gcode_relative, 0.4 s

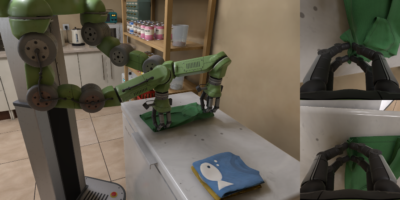R 460 53 28, 1 -2 -100, -66 75 -2, 0, tips 19 -10 144, 18 6 143, -18 8 143, -18 -8 143. L 665 195 76, -10 6 -99, -50 86 10, 0, tips 19 9 144, 18 -7 143, -18 -8 144, -18 7 143. Base. Camera 631 -796 560, -23 88 -42, 96 26 1

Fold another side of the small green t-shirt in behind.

T1 G91 G1 X-0.4 Y0.6 Z0.5
T2 G91 G1 X-0.7 Y-1.0 Z0.6
